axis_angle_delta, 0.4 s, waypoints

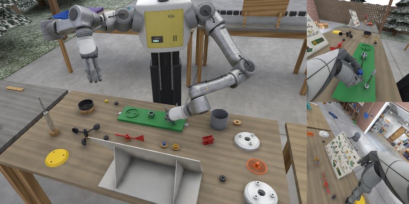R 566 -301 413, 0 0 -100, 97 26 0, 104, tips 9 -10 133, 25 112 135, 6 113 135, -11 113 131. L 454 18 60, -64 -10 -77, -21 98 5, 10, tips 16 -36 134, 25 -63 136, 7 -63 135, -11 -56 131. Base. Camera 1393 -18 847, -80 -5 -59, -1 100 -7

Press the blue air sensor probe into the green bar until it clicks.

right position: 0.0 0.0 0.0; thumb: 0.0 0.0 0.0; index: 0.0 0.0 0.0; middle: 0.0 0.0 0.0; ring: 0.0 0.0 0.0
left position: 0.0 0.0 0.0; rotation: 0.43 -0.49 0.76 0.1; gripper: 1.4; thumb: 0.0 0.2 -0.1; index: 0.0 -0.2 0.0; middle: 0.0 -0.2 0.0; ring: 0.0 -0.2 0.0
